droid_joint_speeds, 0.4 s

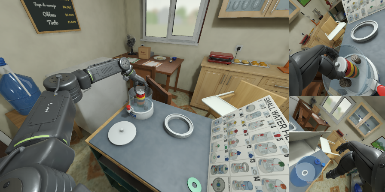R joints 133 104 -96 117 97 -71 1, 411 -431 333, 30 8 -95, 92 24 31, 72, tips 13 -3 105, 20 81 105, 5 82 105, -9 34 56, -18 32 50. L joints 100 55 -101 64 121 -61 -43, 619 353 185, 0 0 -100, -70 71 0, 46, tips 12 -10 104, 20 -68 105, 5 -69 105, -9 -36 47, -18 -35 43. Torso joints 691. Base. Head 30 35. Camera 129 43 558, 71 41 -58, 50 -87 0

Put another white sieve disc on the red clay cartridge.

[0.00, 0.02, 0.00, 0.02, -0.02, 0.00, 0.02, 0.08, 0.000, -0.005, 0.000, 0.000, 0.005, 0.000, 0.000, 0.005, 0.000, 0.000, 0.000, 0.000, 0.000, 0.000, 0.000, -0.01, 0.00, 0.00, 0.00, 0.00, 0.00, 0.00, 0.61, 0.001, 0.012, 0.005, 0.000, -0.005, 0.003, 0.000, -0.006, 0.002, 0.000, 0.000, 0.000, 0.000, 0.000, 0.000, 0.000, 0.000, 0.000, 0.000, 0.00, 0.00]
